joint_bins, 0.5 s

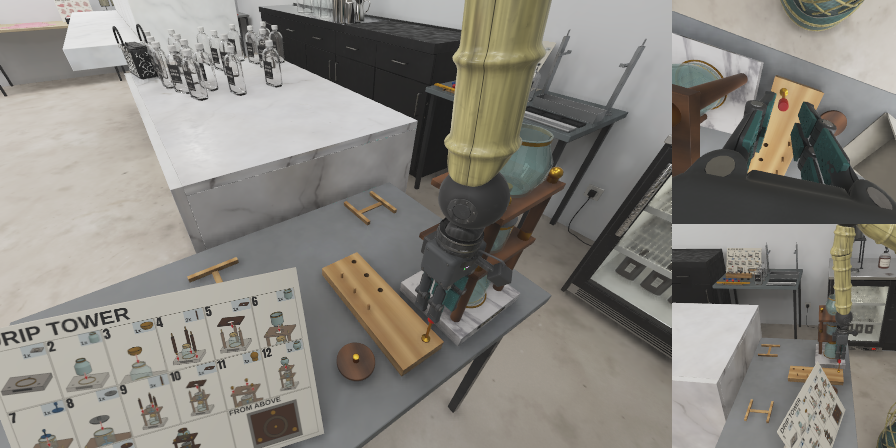R joints 124 9 -7 131 -4 7 19, 494 -311 915, 1 -1 -100, 44 90 -1, 32. Torso joints 822. Camera 480 78 1382, 39 -67 -64, -87 -50 0

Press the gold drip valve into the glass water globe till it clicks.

114 129 130 122 128 136 128 73 128
